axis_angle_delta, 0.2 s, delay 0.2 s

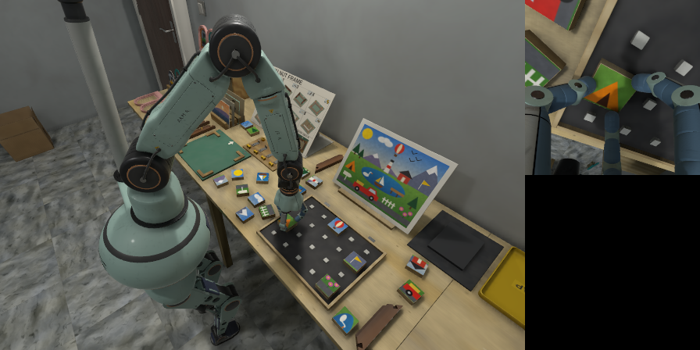R 321 -172 40, 0 -1 -100, 9 -100 1, 45, tips 0 -28 146, 28 15 147, -28 15 147. Base. Camera -41 -633 805, 37 63 -69, 85 -53 -4

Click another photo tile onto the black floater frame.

position: 0.0 0.1 -0.3; rotation: 0.73 0.67 0.13 0.1; gripper: 2.9; thumb: 0.0 0.6 -0.3; index: -1.2 -0.6 -0.5; middle: 1.2 -0.6 -0.5
base: 0.0 0.0 0.0
